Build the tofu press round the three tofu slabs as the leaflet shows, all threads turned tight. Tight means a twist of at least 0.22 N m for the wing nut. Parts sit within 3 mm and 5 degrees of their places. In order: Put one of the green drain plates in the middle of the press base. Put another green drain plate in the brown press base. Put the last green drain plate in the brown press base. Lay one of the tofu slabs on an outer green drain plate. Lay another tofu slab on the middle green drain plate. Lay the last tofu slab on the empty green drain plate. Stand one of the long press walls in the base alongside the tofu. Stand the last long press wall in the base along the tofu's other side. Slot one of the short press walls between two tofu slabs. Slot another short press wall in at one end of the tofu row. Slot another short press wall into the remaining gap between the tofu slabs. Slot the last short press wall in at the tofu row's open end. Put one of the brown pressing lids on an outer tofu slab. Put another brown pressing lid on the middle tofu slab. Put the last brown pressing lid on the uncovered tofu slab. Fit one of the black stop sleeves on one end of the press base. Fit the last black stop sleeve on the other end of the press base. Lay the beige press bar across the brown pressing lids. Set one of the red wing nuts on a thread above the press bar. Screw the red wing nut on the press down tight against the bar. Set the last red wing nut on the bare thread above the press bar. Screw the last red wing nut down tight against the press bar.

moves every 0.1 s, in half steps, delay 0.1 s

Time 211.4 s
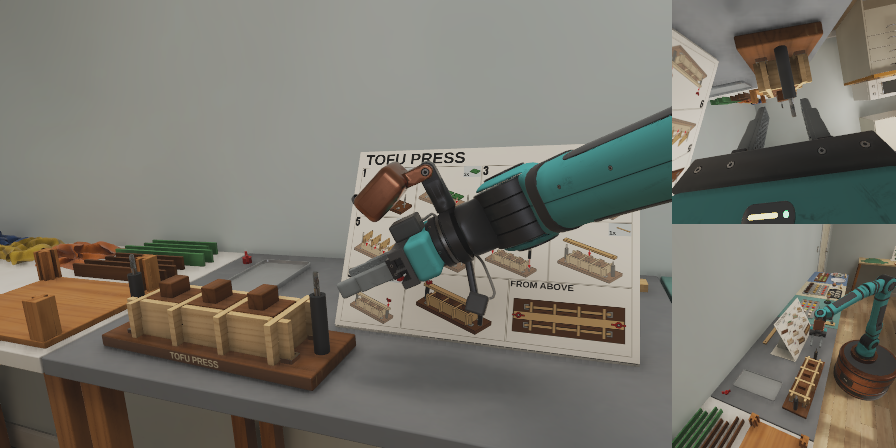C512 R502550406414543528470500405045

R600418537496504489500
R600416541496504489500
R599414543496502489500
R597416543496502489500
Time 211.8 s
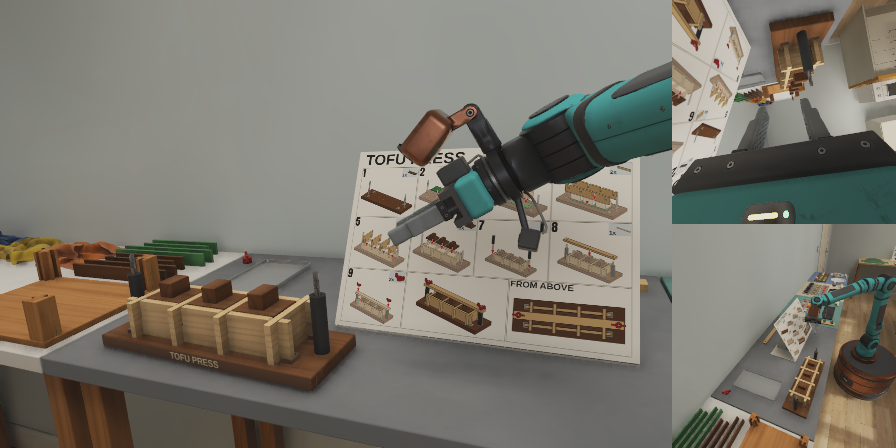C512 R520536413418549528468500405045

R597416541496502489500
R599416540497504491500
R599416542497504491500
R598418544497504491500
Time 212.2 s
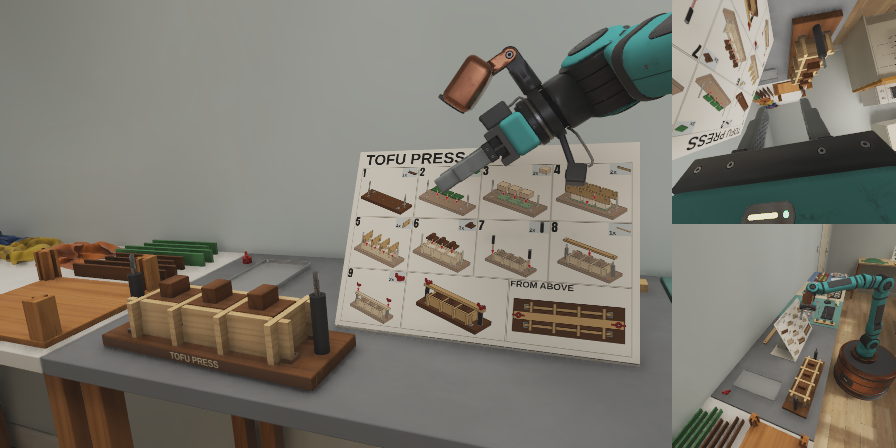C512 R537521421421555528466500406045

R600424547496504489500
R604430551496504489500
R609442557496504489500
R610454563496502489500
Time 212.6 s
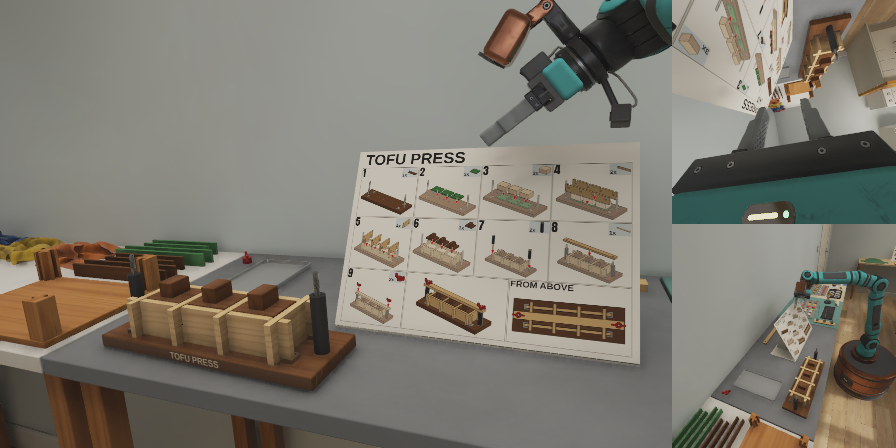C512 R557507431427562528464499407045

R612468568496502489500
R612482572496504489500
R611494574497504488500
R609504577497504488500
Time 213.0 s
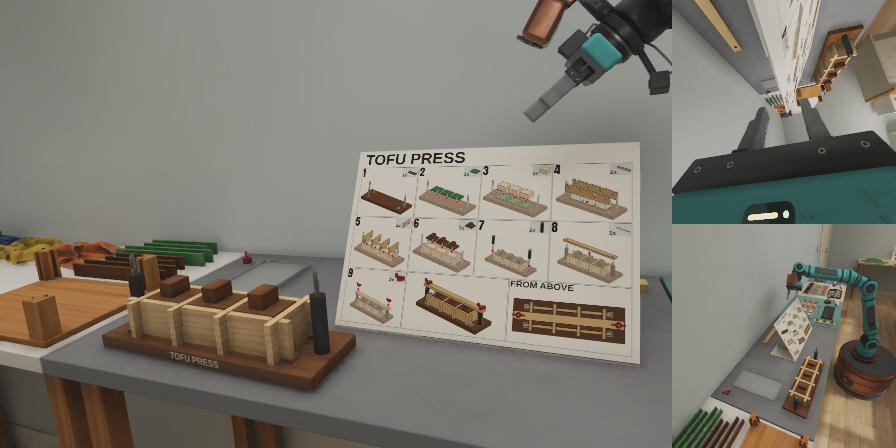C512 R574503442431567527462499407045

R607514577497504488500
R605528575495504489500
R594552569495502489500
R583576560496502491500
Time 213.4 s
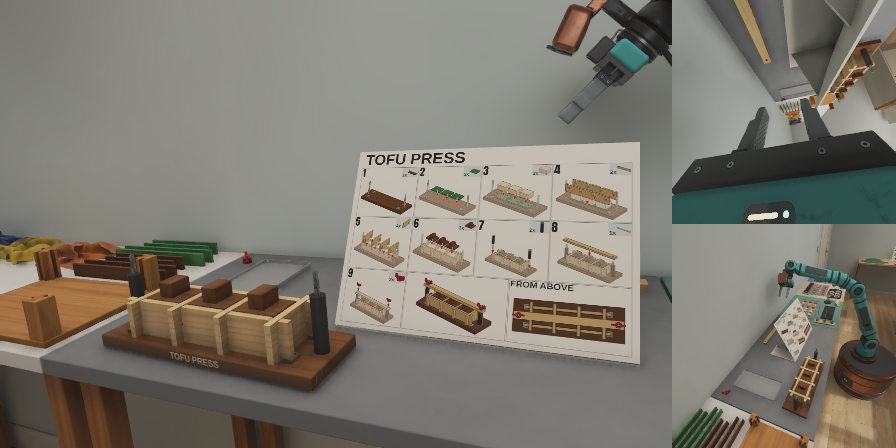C512 R595508458437573527460500408045

R558600542
R536614528500502496500
R516626512
R505630507
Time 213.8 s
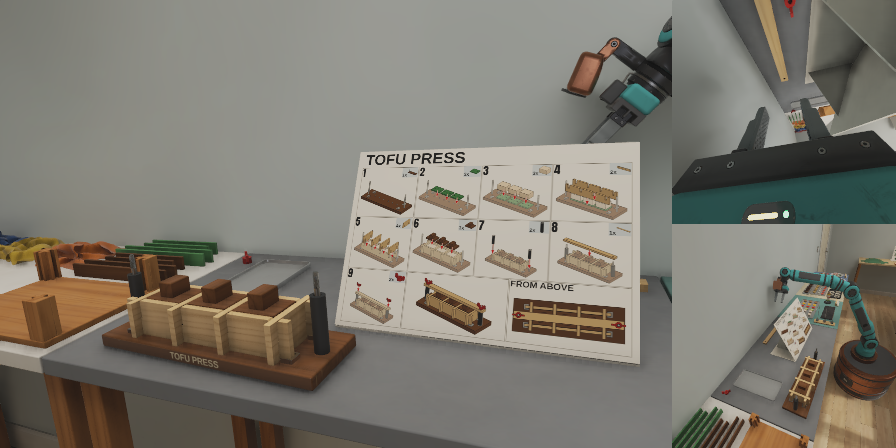C512 R603528464439575527460500409045

R501632502
R498632501
R497626499
R497618499
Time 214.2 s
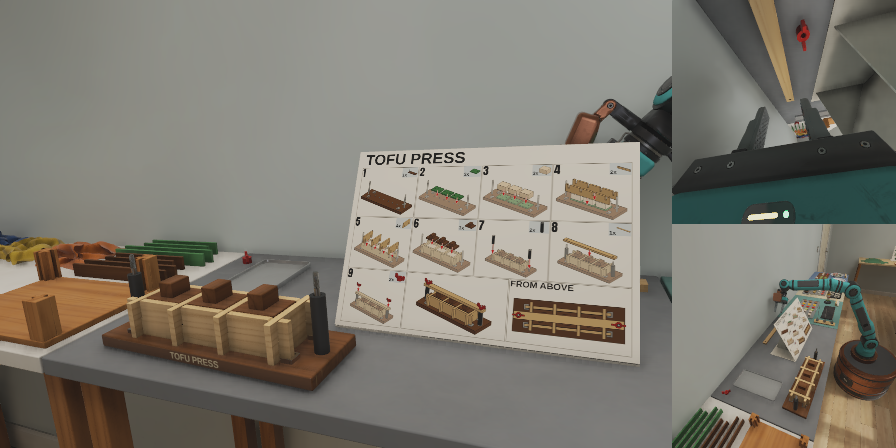C512 R603552465440575527459500409045

R499600498
R499578498
R501552497
R501532497
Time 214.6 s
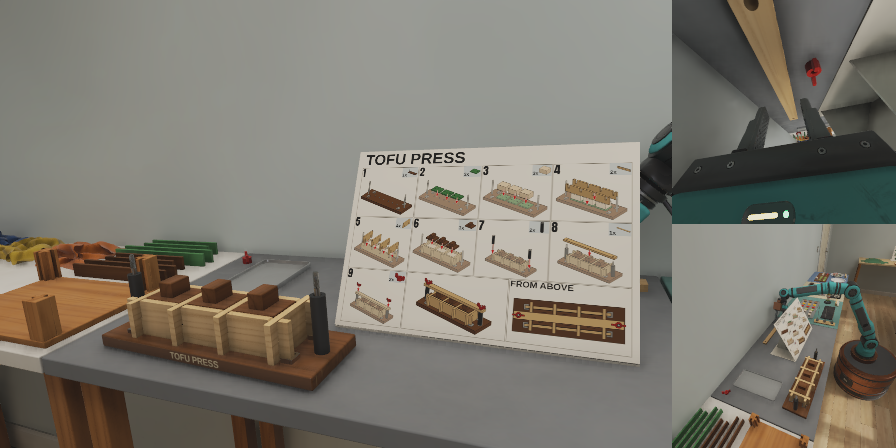C512 R603567465440575527459500409045

R501516497
hold
R500500500
hold
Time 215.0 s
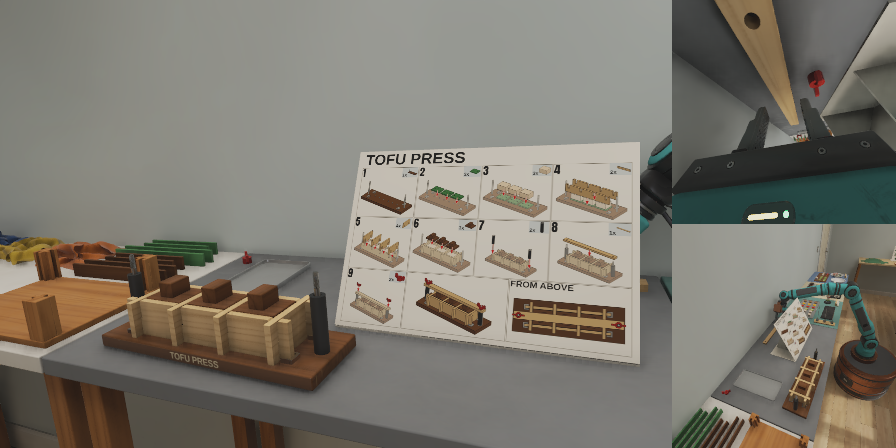C512 R603570465440575527459500409045

hold
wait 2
R499512498
R499526498
R499536498
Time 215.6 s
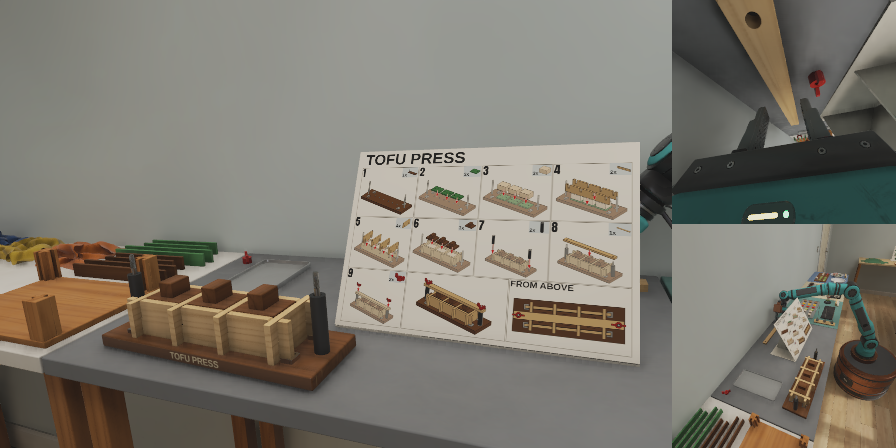C512 R603570465440575527459500409045

R499534498
R499526498
R499518498
hold
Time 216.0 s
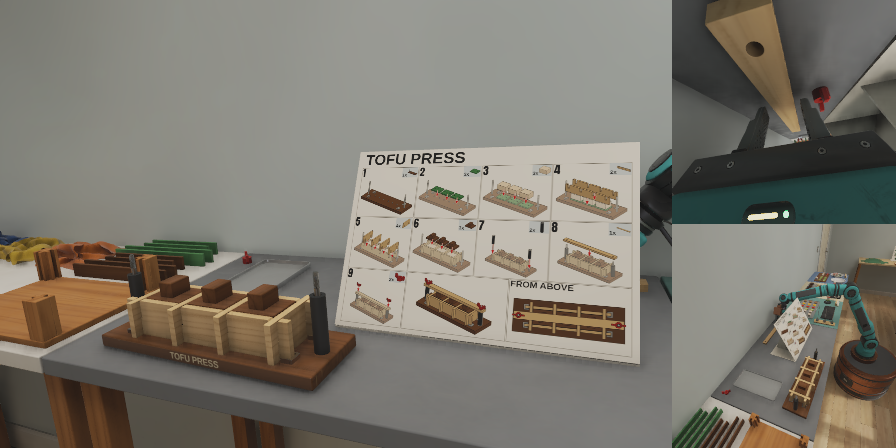C512 R602577466440575527459500409045

hold
hold
R501496497500500500476
hold
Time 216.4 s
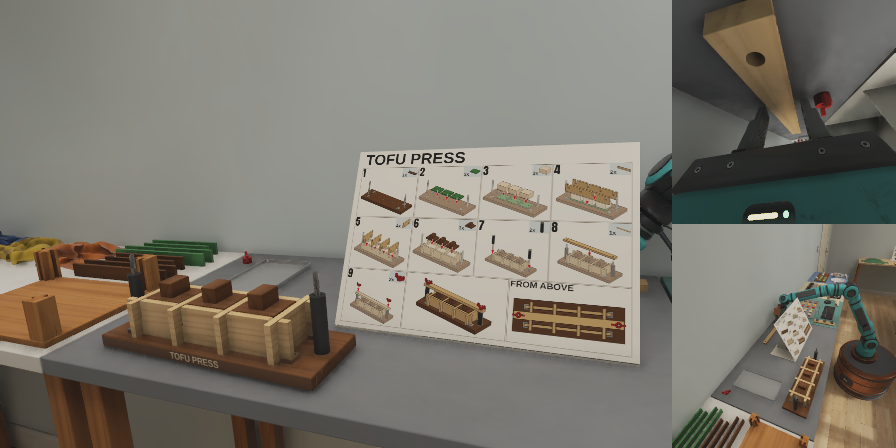C512 R602578465440575527459500409045

hold
hold
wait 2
R501472497500500500490
R501444497
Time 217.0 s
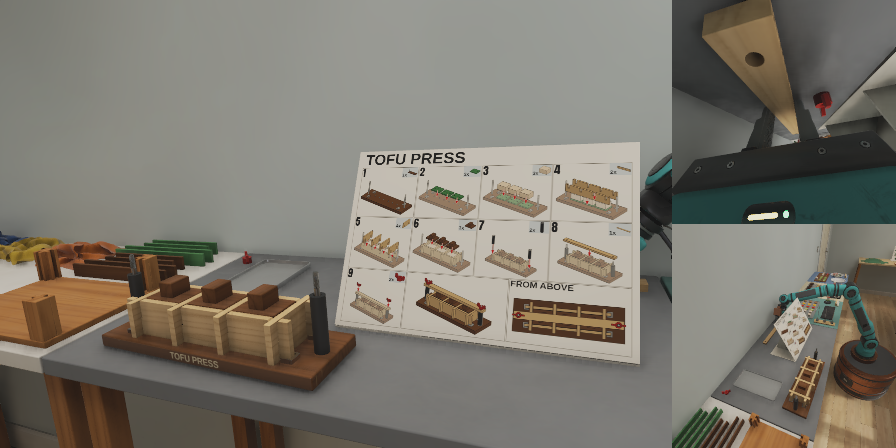C512 R603578465440575527459500409029

R501408497
R500386496
R501372497
R501368497
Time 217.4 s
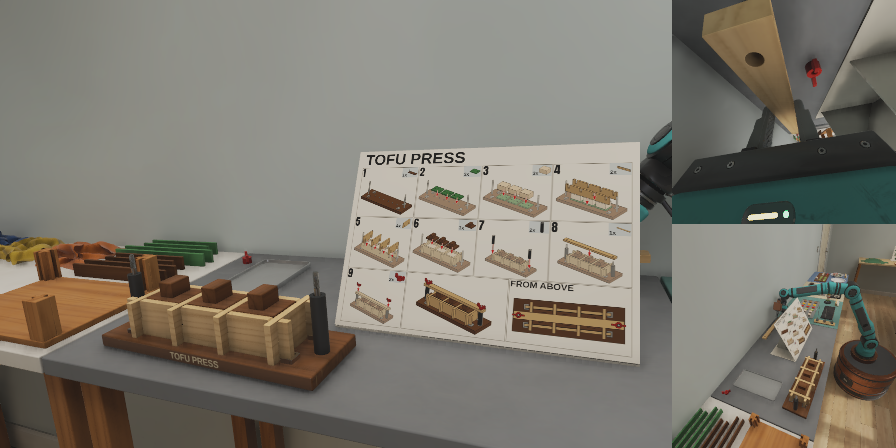C512 R603563465440576527459500409029

R501366497
R501366497
R500364496
R498364496
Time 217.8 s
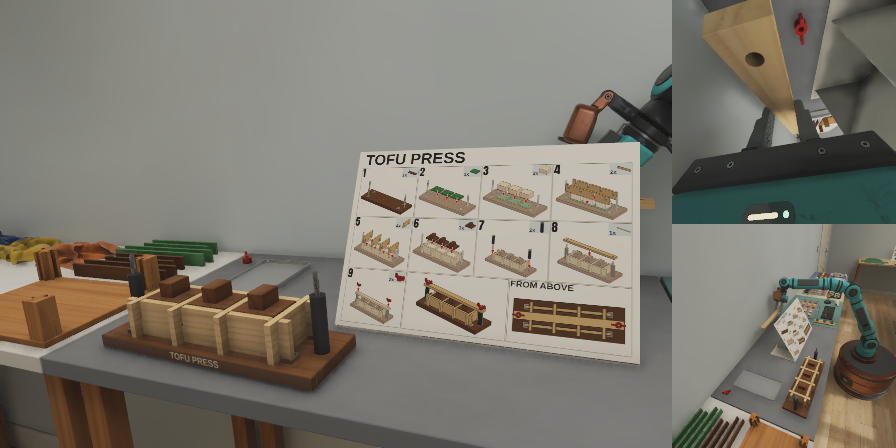C512 R603537465440576527459500409029

R491366491
R482370484
R463378471
R444392457
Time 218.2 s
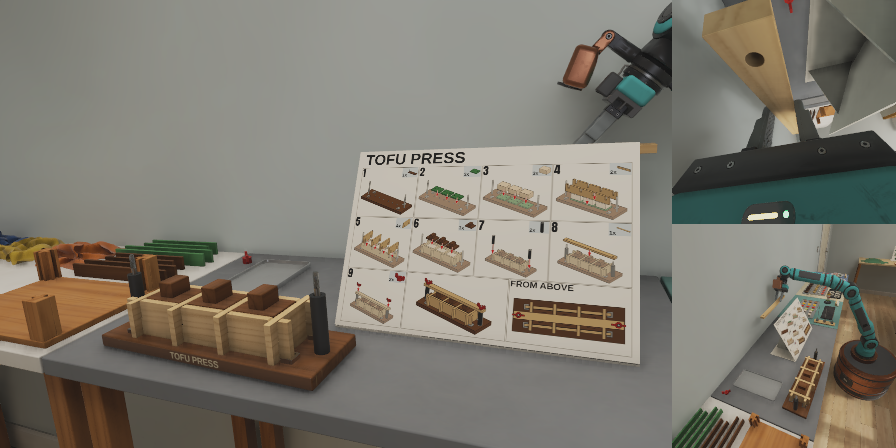C512 R601517464440576527459500409029

R423416445501502502500
R407440434
R398466430500502500500
R392482426
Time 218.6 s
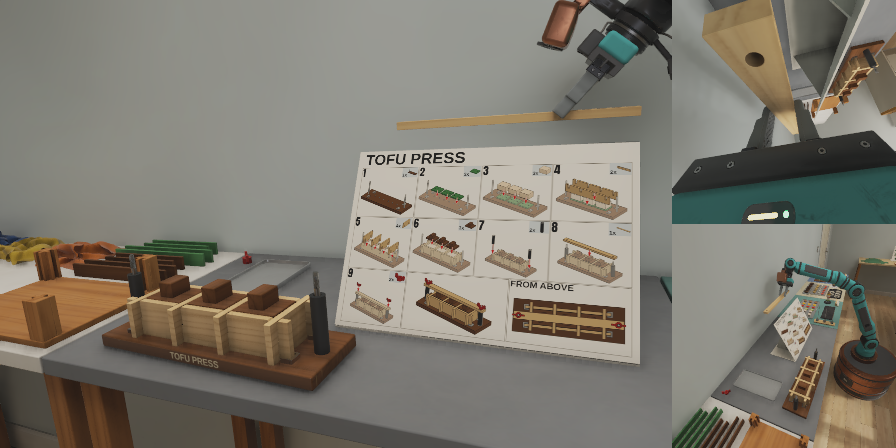C512 R587503454440575527458500409029

R390494427
R389500430501502502500
R387506437
R384512441
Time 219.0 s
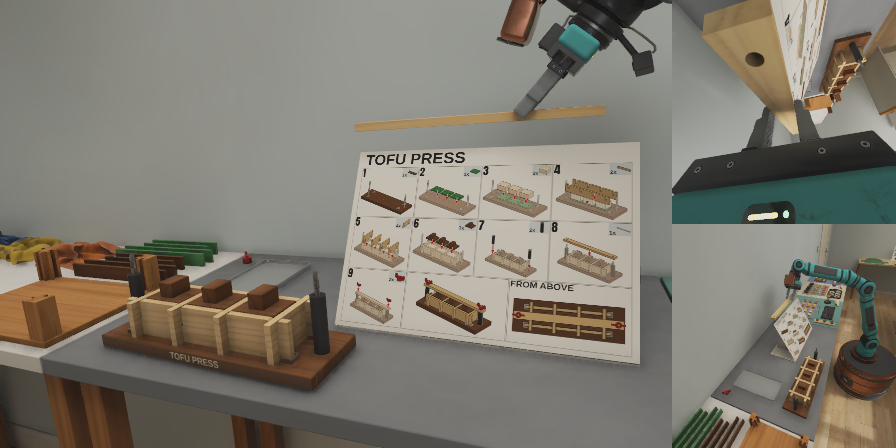C512 R565503441441576528457500410029

R381518450
R379524456500502500500
R379528460
R381532464
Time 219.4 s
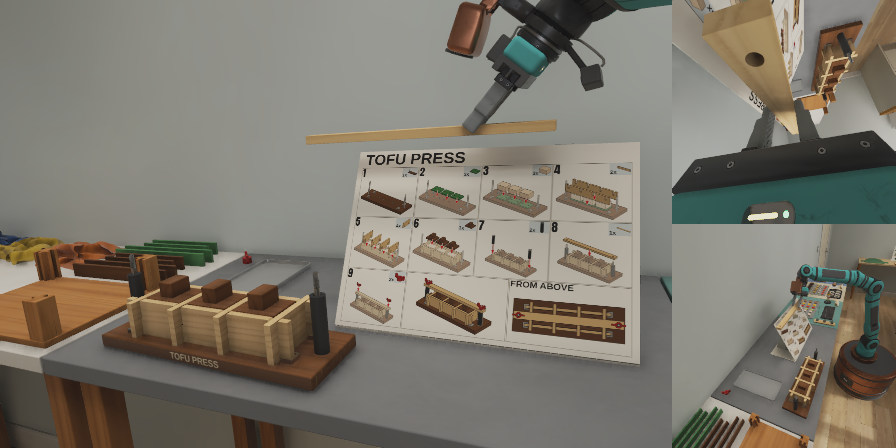C512 R546507434441576529456500410029

R380532468
R380534469
R379536470
R379536470501502502500
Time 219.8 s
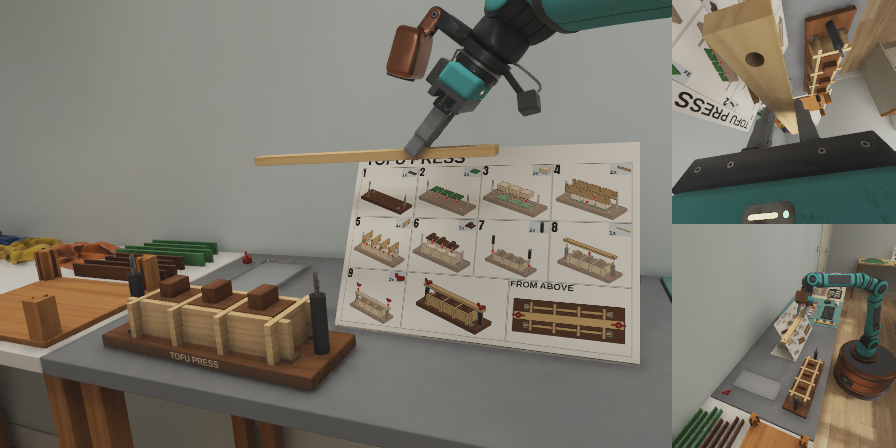C512 R524513429442576529456500410029

R379536472
R379536473
R378536472
R380536471
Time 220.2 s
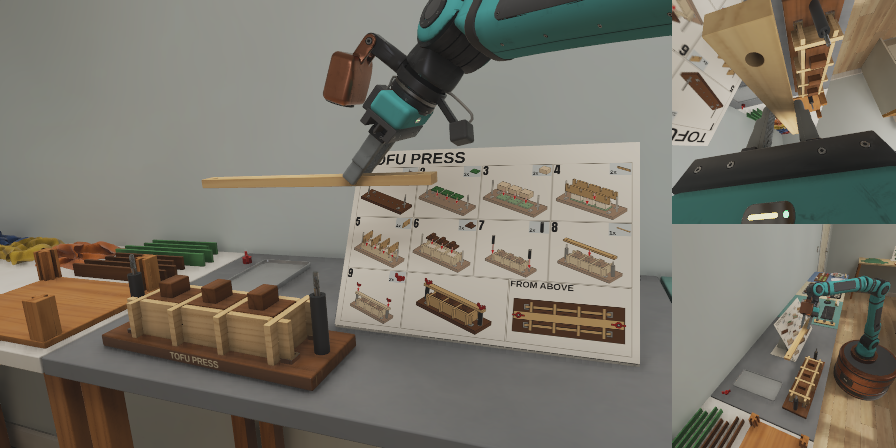C512 R500521424442576529455500411029

R380538471501502502500
R383538472
R388544474
R400548475
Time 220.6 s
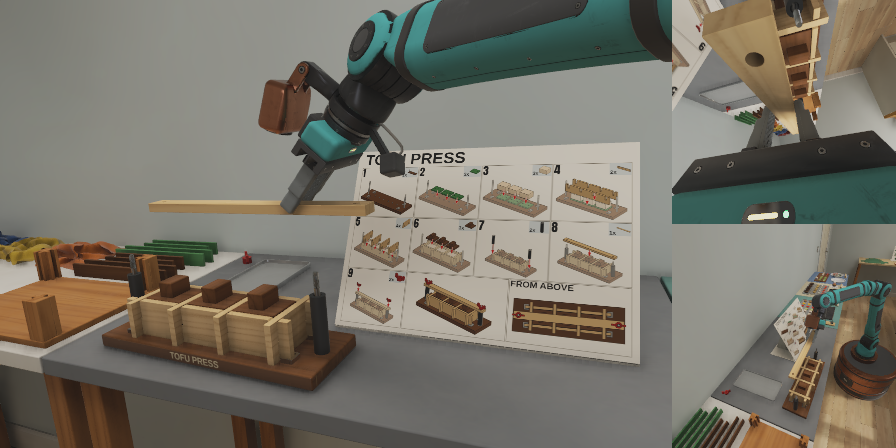C512 R481528420442576530454500411029

R430552482
R460552487
R485542492
R495528496
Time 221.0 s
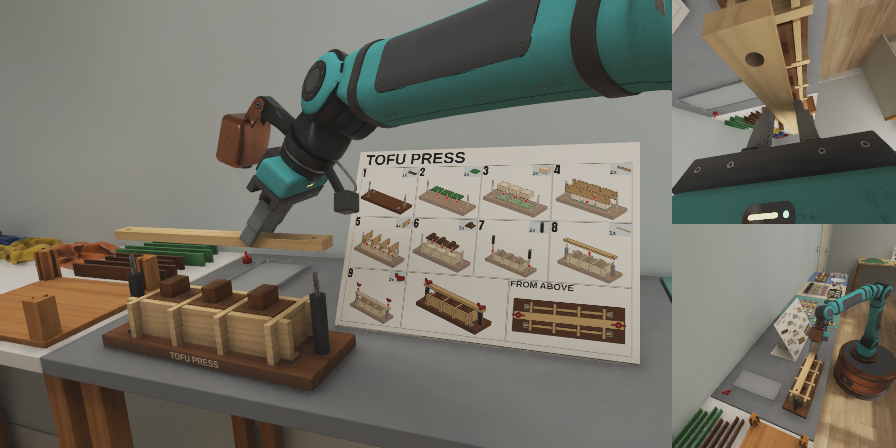C512 R469538417442576530454500411029

R501514497
hold
hold
hold
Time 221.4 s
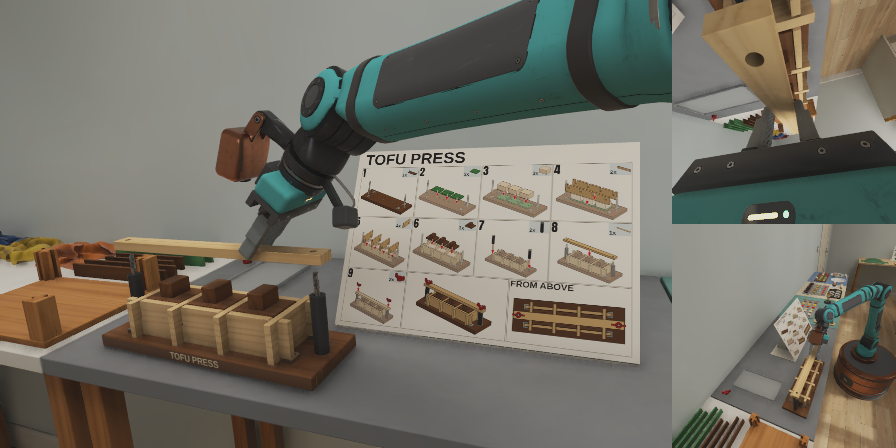C512 R468541417442576530454500411029

R501496497
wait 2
R501498497
R501502497
R502508499499500503500
R502510499
R504510498
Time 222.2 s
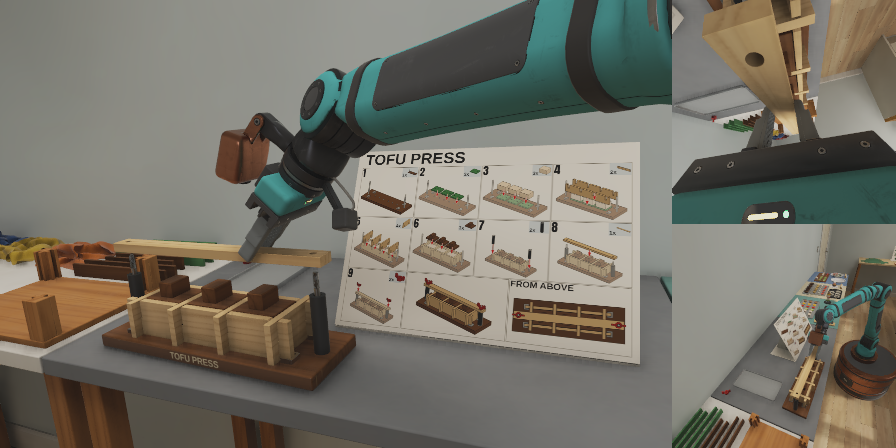C512 R468542417442576530454500411029

R503510496
R501510497
R501510497
R501510497
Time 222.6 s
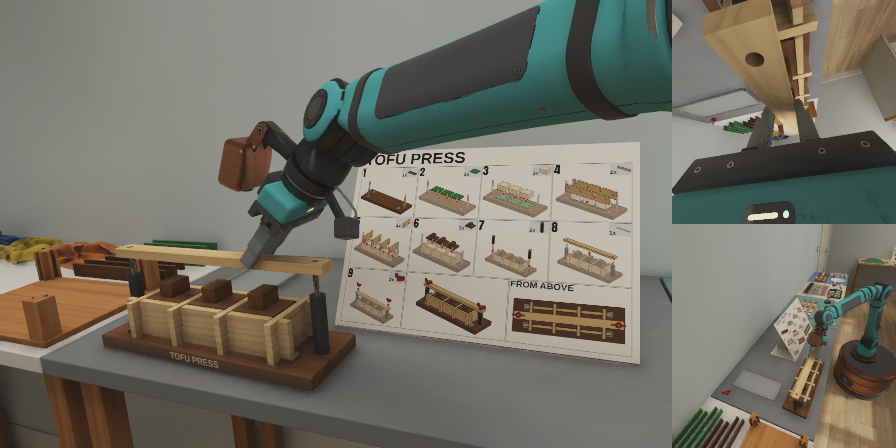C512 R469545417441575530454499411029

R501508497
R501508497
R501510497
R503512496
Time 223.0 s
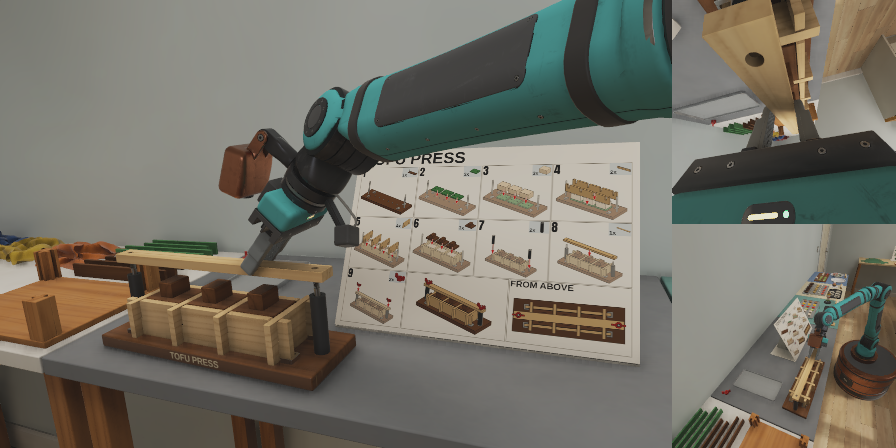C512 R468547417441575530454499411029

R503510496
R501510497
R502508499
R502510499
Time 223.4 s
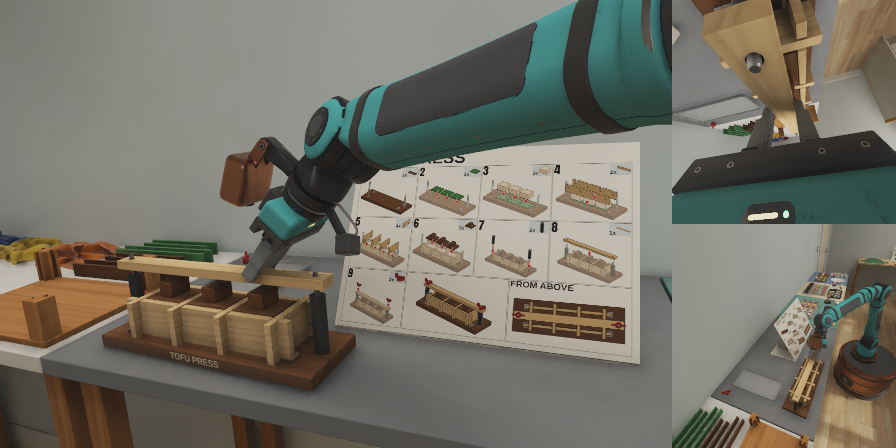C512 R468550417441575530454499411029

R501508497
R501506497
R501504497
hold
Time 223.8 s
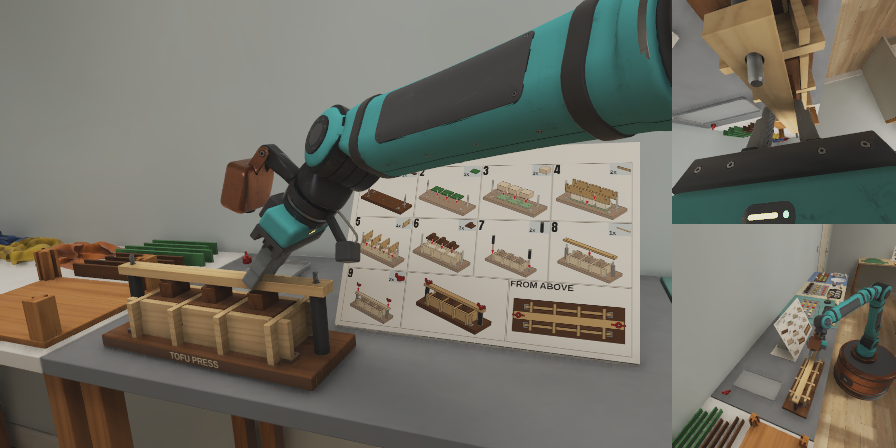C512 R468552417441575530454499411029

hold
hold
hold
R501498497500500500511
hold
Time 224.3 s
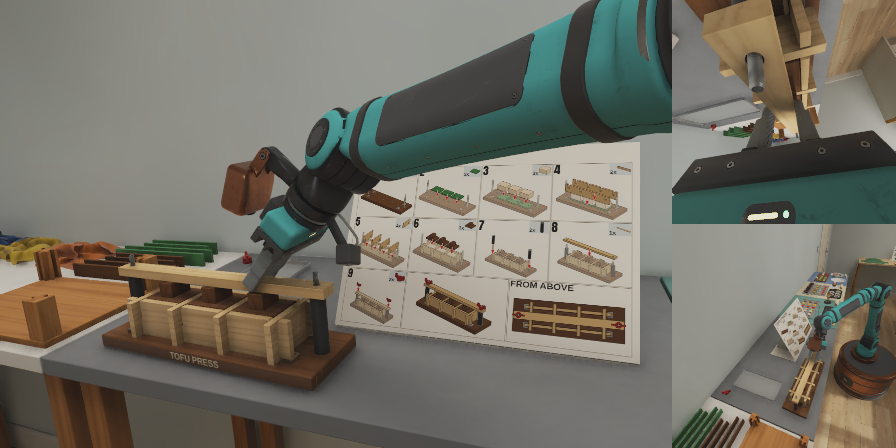C512 R468552417441575530454499411029

hold
hold
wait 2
R501472497
R506446499
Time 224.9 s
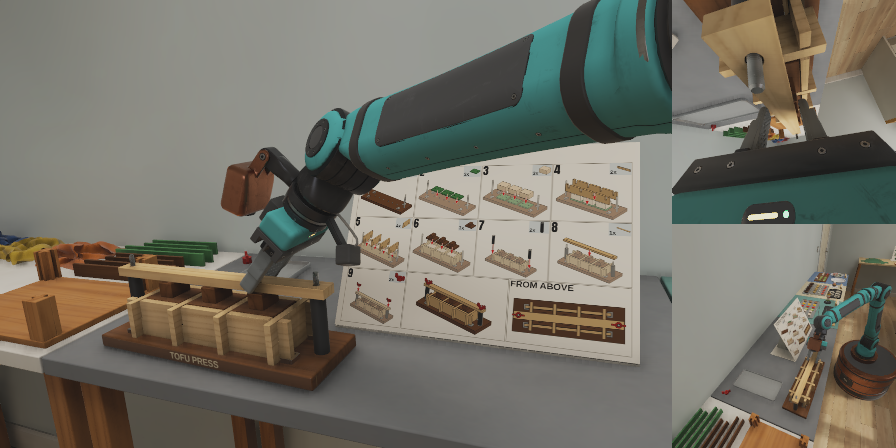C512 R468553417441575530454499411040

R532422501
R562416506
R590422510
R606430513500498500500
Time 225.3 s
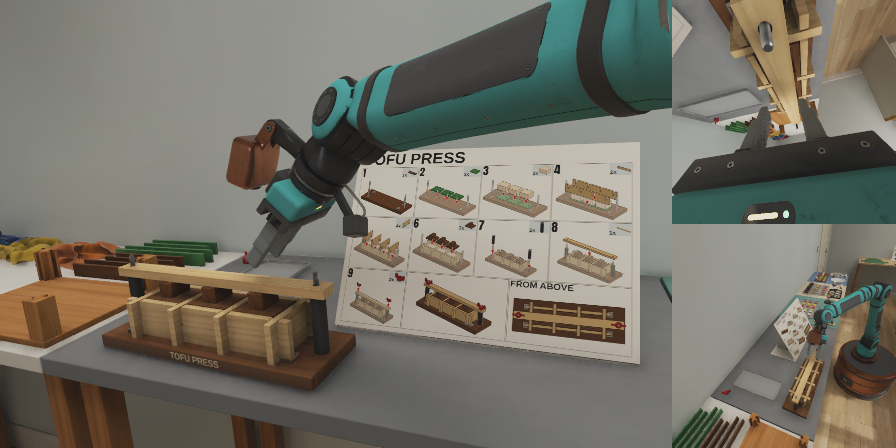C512 R473542418441575530454499411040

R616438515
R620444515499498498500
R620446516
R619446514
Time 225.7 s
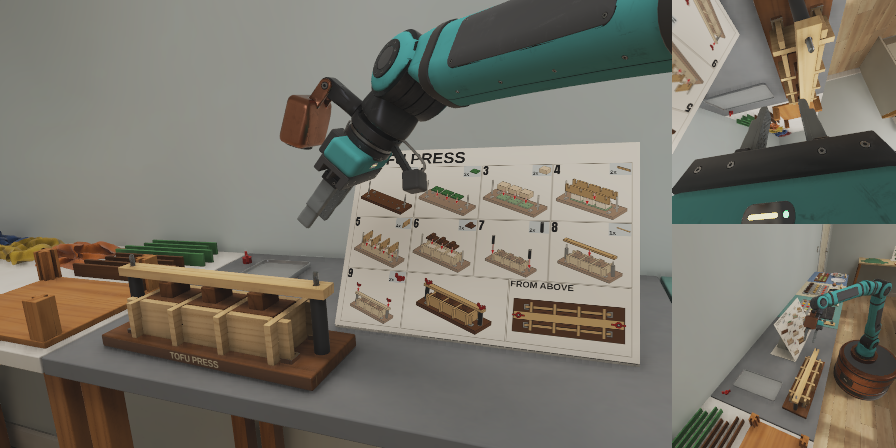C512 R495530421441576529455499411040

R619446514501498497500
R619446515
R622446516
R621444515
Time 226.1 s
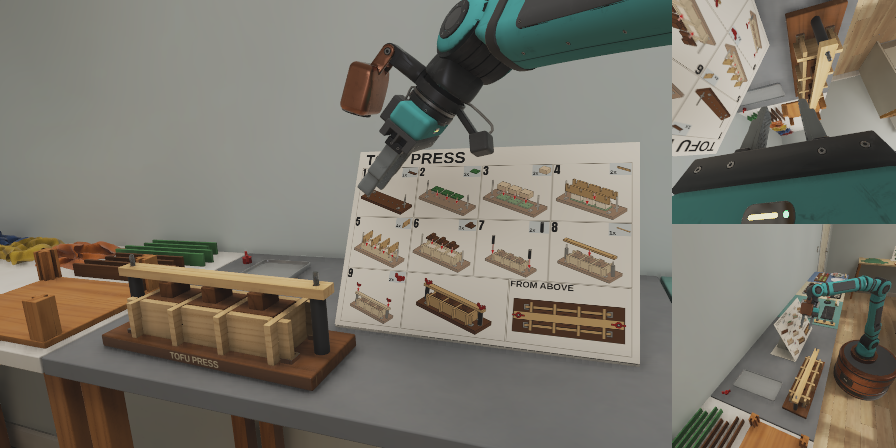C512 R513522424441576528456500410040

R621446515
R619446516499498498500
R620448517
R620452522499498498500
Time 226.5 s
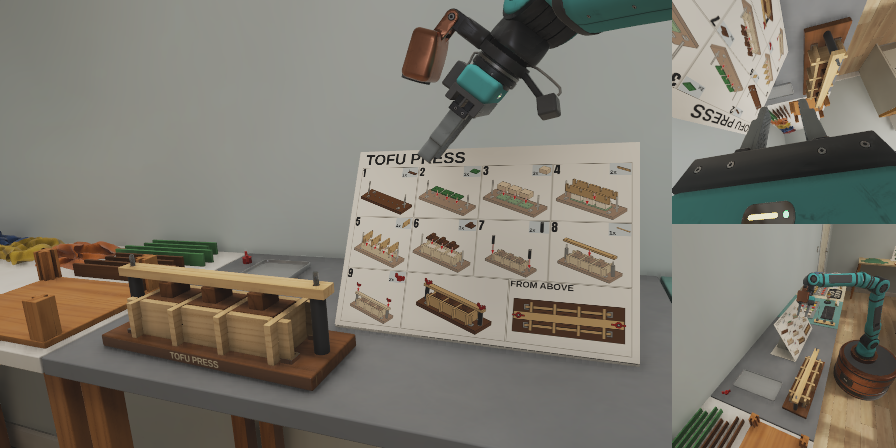C512 R534513427442576528457500410040

R620458529499498498500
R621466536
R620476548499498498500
R617484556501498497500
